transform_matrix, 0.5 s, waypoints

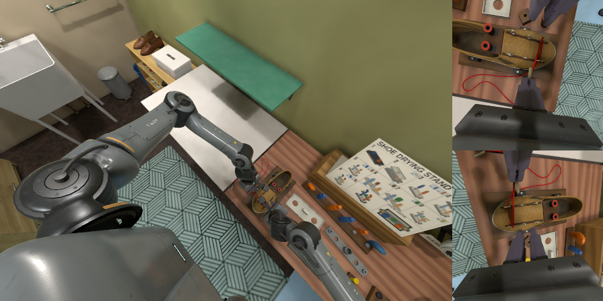R 398 -71 149, 39 18 -90, 91 5 41, 15. L 400 50 126, 10 -33 -94, -99 0 -10, 4. Base. Camera 201 43 922, 28 30 -91, 72 -69 0
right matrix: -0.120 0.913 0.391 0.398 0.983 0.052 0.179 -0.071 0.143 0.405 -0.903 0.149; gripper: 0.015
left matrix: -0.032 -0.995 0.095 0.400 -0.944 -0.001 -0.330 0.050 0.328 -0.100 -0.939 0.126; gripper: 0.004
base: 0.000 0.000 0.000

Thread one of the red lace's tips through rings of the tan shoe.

right matrix: -0.096 0.913 0.398 0.407 0.989 0.043 0.139 -0.036 0.110 0.407 -0.907 0.107
left matrix: -0.073 -0.994 0.077 0.418 -0.884 0.029 -0.466 0.037 0.461 -0.103 -0.881 0.074; gripper: 0.000
